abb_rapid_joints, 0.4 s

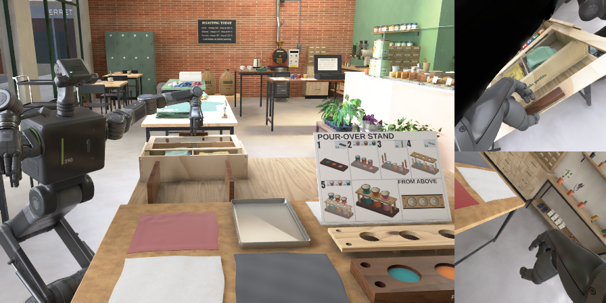R joints 153 79 -107 125 -99 104 -108, 398 -383 1033, 0 1 -100, 83 -55 0, 26, tips 16 18 124, 15 75 125, 6 44 74, -10 40 66, -22 39 60. L joints 76 114 -70 42 132 -112 -111, 93 732 933, 0 0 -100, -65 76 0, 30, tips 15 -24 124, 24 -69 126, 6 -69 125, -10 -40 66, -21 -39 60. Torso joints 174. Base. Camera 1472 -892 1391, -56 79 -26, 82 58 0
T_ROB_R: MoveAbsJ [153.0,79.2,-107.3,125.2,-98.8,103.9,-108.1], vmax, fine, tool0;
T_ROB_R: g_MoveTo 26.1;
T_ROB_R: Set_thumb [15.6,18.4,124.3];
T_ROB_R: Set_index [15.3,75.4,125.0];
T_ROB_R: Set_middle [6.3,43.5,73.7];
T_ROB_R: Set_ring [-9.8,39.9,66.1];
T_ROB_R: Set_little [-21.6,38.8,59.8];
T_ROB_L: MoveAbsJ [76.1,114.1,-70.3,41.6,132.2,-112.2,-111.5], vmax, fine, tool0;
T_ROB_L: g_MoveTo 29.8;
T_ROB_L: Set_thumb [15.0,-24.4,124.2];
T_ROB_L: Set_index [23.6,-68.9,125.6];
T_ROB_L: Set_middle [6.2,-69.4,125.0];
T_ROB_L: Set_ring [-9.9,-40.3,66.2];
T_ROB_L: Set_little [-21.5,-39.1,59.9];
Set_torso [174.1];
Set_base [0.0,0.0,0.0];

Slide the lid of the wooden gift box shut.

T_ROB_R: g_MoveTo 26.3;
T_ROB_R: Set_thumb [15.7,18.6,124.3];
T_ROB_R: Set_middle [6.3,43.5,73.9];
T_ROB_R: Set_little [-21.4,38.8,59.9];
T_ROB_L: MoveAbsJ [77.2,114.4,-71.8,42.3,132.2,-111.5,-111.7], vmax, fine, tool0;
T_ROB_L: g_MoveTo 30.0;
T_ROB_L: Set_thumb [15.0,-24.8,124.3];
T_ROB_L: Set_index [23.6,-68.1,125.1];
T_ROB_L: Set_middle [6.2,-69.2,124.7];
T_ROB_L: Set_ring [-10.7,-40.3,65.8];
T_ROB_L: Set_little [-20.6,-38.6,59.5];
